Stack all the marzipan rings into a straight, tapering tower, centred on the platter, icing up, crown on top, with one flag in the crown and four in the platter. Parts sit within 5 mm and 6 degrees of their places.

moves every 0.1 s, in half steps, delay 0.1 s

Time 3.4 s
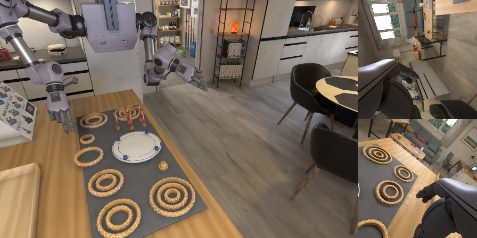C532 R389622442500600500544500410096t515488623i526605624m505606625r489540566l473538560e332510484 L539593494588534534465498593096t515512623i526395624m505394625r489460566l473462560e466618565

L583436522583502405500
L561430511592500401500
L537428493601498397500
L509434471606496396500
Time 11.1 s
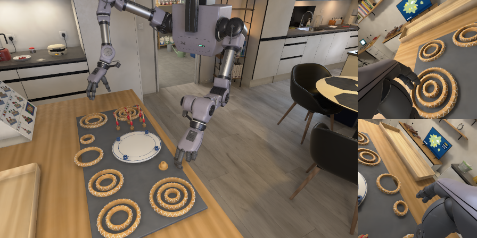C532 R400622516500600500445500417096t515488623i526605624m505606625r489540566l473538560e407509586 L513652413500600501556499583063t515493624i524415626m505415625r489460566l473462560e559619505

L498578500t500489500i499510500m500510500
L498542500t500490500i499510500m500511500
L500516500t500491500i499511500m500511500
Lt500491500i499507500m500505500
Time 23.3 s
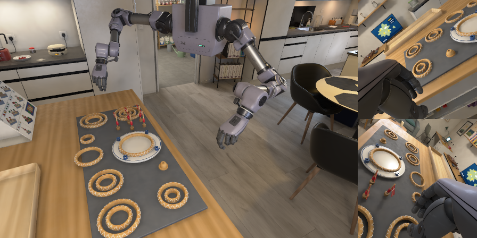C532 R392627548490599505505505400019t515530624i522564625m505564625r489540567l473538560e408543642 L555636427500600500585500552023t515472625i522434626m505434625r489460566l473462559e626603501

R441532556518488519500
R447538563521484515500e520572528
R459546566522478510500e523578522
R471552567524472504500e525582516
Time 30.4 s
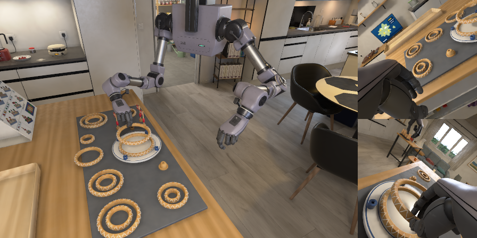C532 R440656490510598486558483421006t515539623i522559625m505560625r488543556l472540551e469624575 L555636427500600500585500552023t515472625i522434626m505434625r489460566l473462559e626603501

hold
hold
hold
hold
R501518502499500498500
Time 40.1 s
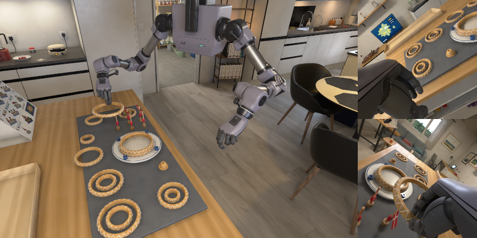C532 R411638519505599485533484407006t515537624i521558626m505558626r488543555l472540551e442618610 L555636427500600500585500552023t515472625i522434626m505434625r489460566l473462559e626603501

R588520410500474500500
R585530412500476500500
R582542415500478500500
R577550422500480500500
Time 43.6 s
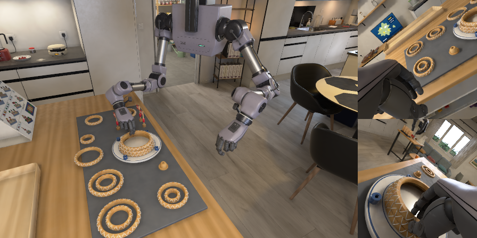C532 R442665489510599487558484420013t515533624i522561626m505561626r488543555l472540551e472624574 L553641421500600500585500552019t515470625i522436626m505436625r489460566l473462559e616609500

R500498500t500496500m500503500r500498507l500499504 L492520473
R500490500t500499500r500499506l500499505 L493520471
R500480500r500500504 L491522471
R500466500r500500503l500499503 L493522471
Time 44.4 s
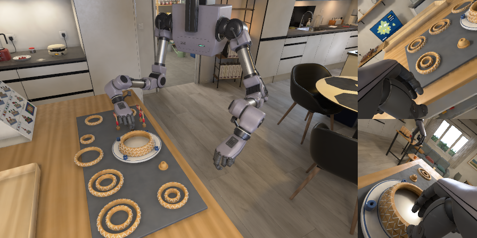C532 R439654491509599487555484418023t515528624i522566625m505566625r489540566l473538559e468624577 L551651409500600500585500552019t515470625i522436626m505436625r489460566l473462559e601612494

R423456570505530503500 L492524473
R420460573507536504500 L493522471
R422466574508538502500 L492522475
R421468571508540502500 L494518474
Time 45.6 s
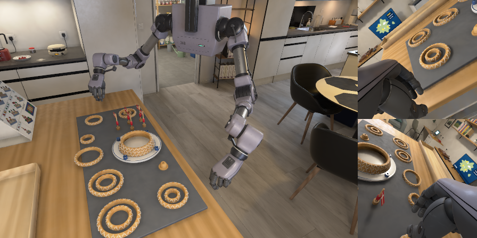C532 R391636535500600500487500401023t515528624i522566625m505566625r489540566l473538559e430604630 L546662396500600500586500551019t515470625i522436626m505436625r489460566l473462559e586608485

hold
R500500502
R500500500
B501499499
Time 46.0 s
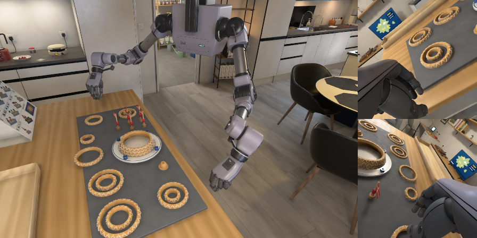C532 R388636537500600500485500401023t515528624i522566625m505566625r489540566l473538559e429602632 L546662395500600500586500551019t515470625i522436626m505436625r489460566l473462559e585608484

B509498492
B522496478
B538493461
B549490450
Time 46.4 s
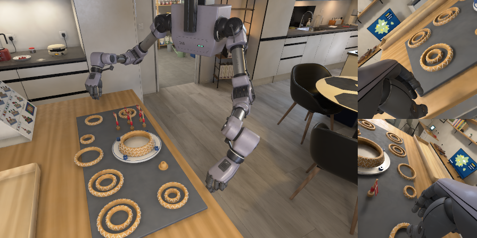C532 R383636540500600500481500402023t515528624i522566625m505566625r489540566l473538559e426603632 L535662391500600500588500548019t515470625i522436626m505436625r489460566l473462559e574608476

B556489444
B556489444
B551490448
L500500502 B540492460
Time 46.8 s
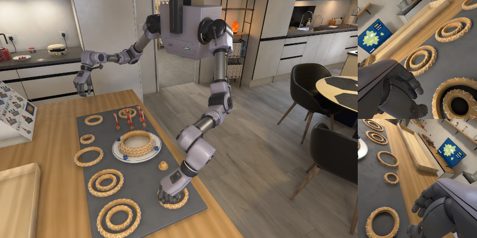C532 R361636548500600500466499406023t515528624i522566625m505566625r489540566l473538559e419603633 L487662377500600500594500533019t515470625i522436626m505436625r489460566l473462559e539608455

B524495475
hold
hold
hold
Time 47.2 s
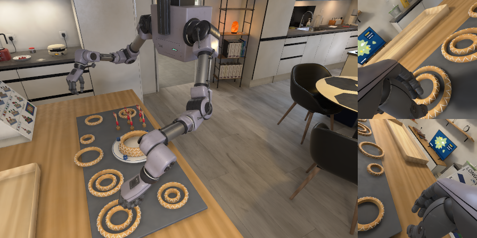C532 R352636553500600500460500408023t515528624i522566625m505566625r489540566l473538559e417603634 L468662375500600500596500527019t515470625i522436626m505436625r489460566l473462559e529608451

hold
hold
hold
L502522500
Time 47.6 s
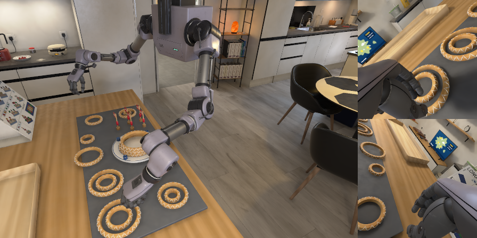C532 R353636553500600500460500408023t515528624i522566625m505566625r489540566l473538559e417603634 L469662375500600500596500527019t515470625i522436626m505436625r489460566l473462559e530608451

L504544499
L504558501
L504554501
L506540501
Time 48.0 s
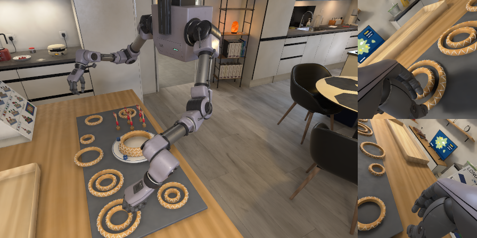C532 R353636553500600500460500408023t515528624i522566625m505566625r489540566l473538559e417603634 L470671375500600500596500527019t515470625i522436626m505436625r489460566l473462559e527608451

L510522502
L508512502
L506506501
L504506501
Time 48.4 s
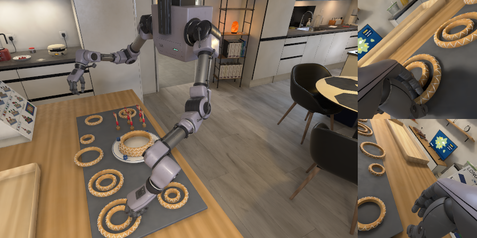C532 R353636553500600500460500408023t515528624i522566625m505566625r489540566l473538559e417603634 L471675375499600500596501527019t515470625i522436626m505436625r489460566l473462559e527608451

hold
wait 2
Lt500495499i500505499m500503500
Lt500493499i499506499m500504500
Li499505500m500499500
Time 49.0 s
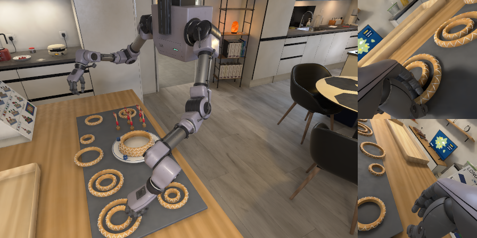C532 R353636553500600500460500408023t515528624i522566625m505566625r489540566l473538559e417603634 L471676375499600499596501527014t515467625i522439625m505438625r489460566l473462559e527608451

Lt500495500i500504500m500498500
Lt500497499i500501500m500502500
Lt501489496i500504498m500507498r500500498l500500499
Lt502481492i499508496m500510496r500500497l500500497
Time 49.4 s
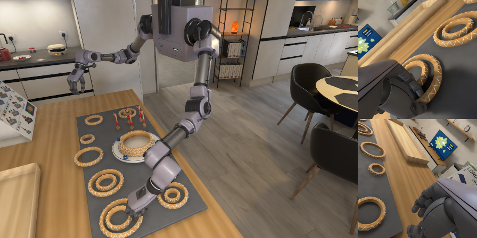C532 R353636553500600500460500408023t515528624i522566625m505566625r489540566l473538559e417603634 L471676375500600500596500527010t515466625i521441626m505439625r489460566l473462559e527608451

Lt502479492i499510496m500509496r500500497
Lr500500497l500500498
Lt502481493r500500497l500500498
Lr500500497l500500498
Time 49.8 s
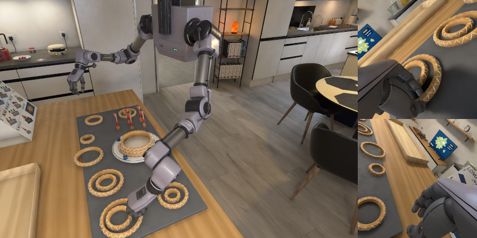C532 R353636553500600500460500408023t515528624i522566625m505566625r489540566l473538559e417603634 L471676375500600500596500527007t515463624i521442625m505441624r489460562l473462556e527608451

Li499511496r500499497l500500498
hold
Lr500499498l500499498
hold
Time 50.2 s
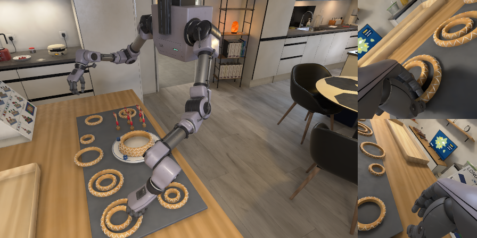C532 R353636553500600500460500408023t515528624i522566625m505566625r489540566l473538559e417603634 L471676375500600500596500527007t515463624i521442625m505441624r488459557l473462553e527608451

L502500500r500499498l500499498
hold
hold
Lr500499500l500499499
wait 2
L502494500499500504500
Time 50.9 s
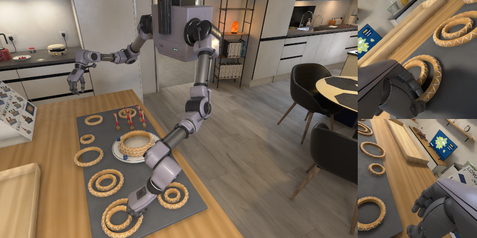C532 R353636553500600500460500408023t515528624i522566625m505566625r489540566l473538559e417603634 L471676375500600500596500527007t515463624i521442625m505441624r488457556l472460551e527608451

L502484500498500510500
L504472501497500514500
L502462500496500516500
L502454500497500514500
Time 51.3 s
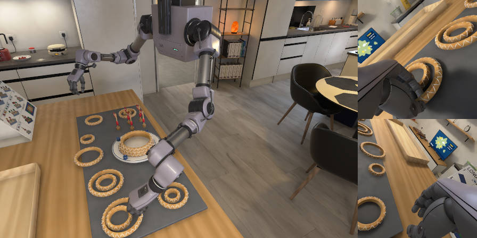C532 R353636553500600500460500408023t515528624i522566625m505566625r489540566l473538559e417603634 L472672376493600498596507527006t515462624i521441625m505441625r488457556l472460551e534610452

L501450506498500510500
L499452537499504506500
L497458571499510504500t503483493m500509496
L497470598500518502500
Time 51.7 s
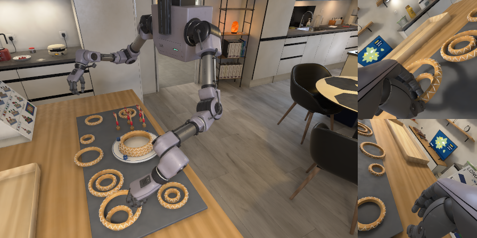C532 R353636553500600500460500408023t515528624i522566625m505566625r489540566l473538559e417603634 L471662380487599496596514525006t515462624i521441625m505440625r488457556l472460551e545613457

L496474610502524500500
L494478616502526500500
L496482618502528500500
L495484620502532500500
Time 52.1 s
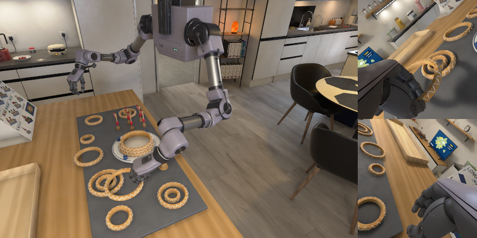C532 R353636553500600500460500408023t515528624i522566625m505566625r489540566l473538559e417603634 L471656403486599498599514509006t516462623i522441625m505441625r488457556l472460551e556617466

L494486618502534500500
L494486616501532502500
L493488620501532502500
L495490620502532500500
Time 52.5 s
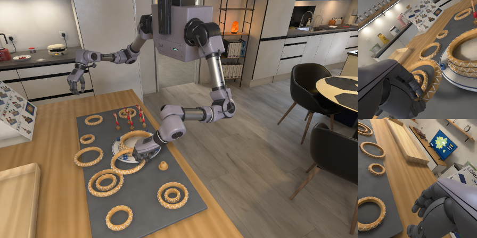C532 R353636553500600500460500408023t515528624i522566625m505566625r489540566l473538559e417603634 L470653428486599501598514487006t516462623i522441625m505441625r488457556l472460551e560621477

L493490620502530500500
L493492620502528500500
L495494614502526500500
L493496595502520500500
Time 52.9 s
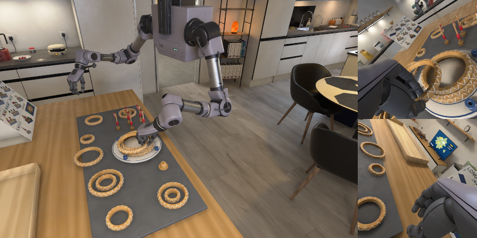C532 R353636553500600500460500408023t515528624i522566625m505566625r489540566l473538559e417603634 L469651453486599504593514467006t516462623i522441625m505441625r488457556l472460551e555627494

L495498571502512500500t502484494i499512495
L496500540
hold
L500500500500502498500
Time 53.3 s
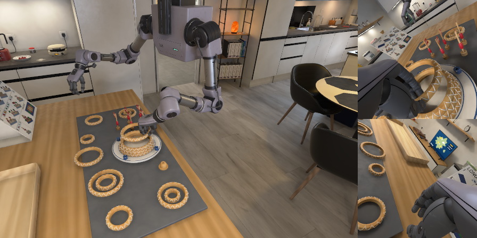C532 R353636553500600500460500408023t515528624i522566625m505566625r489540566l473538559e417603634 L468651466486599506591515460006t516462623i521441625m505441625r488457556l472460551e550629505

hold
hold
hold
hold
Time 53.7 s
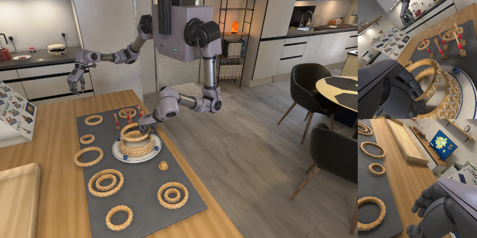C532 R353636553500600500460500408023t515528624i522566625m505566625r489540566l473538559e417603634 L468651466487599506590514460006t516462623i521441625m505441625r488457556l472460551e550629505

L500516500501500502500
L500532500
L500542500
L500540502502500500500
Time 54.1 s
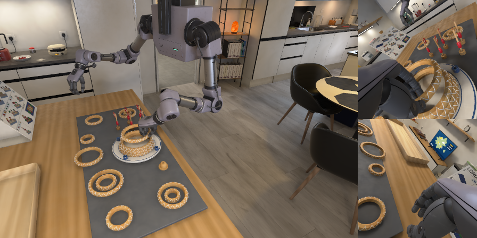C532 R353636553500600500460500408023t515528624i522566625m505566625r489540566l473538559e417603634 L468655466487599507590515460006t516462623i521441625m505441625r488457556l472460551e551629505

L500536502
L500528500501500502500
L500514500
L500504498
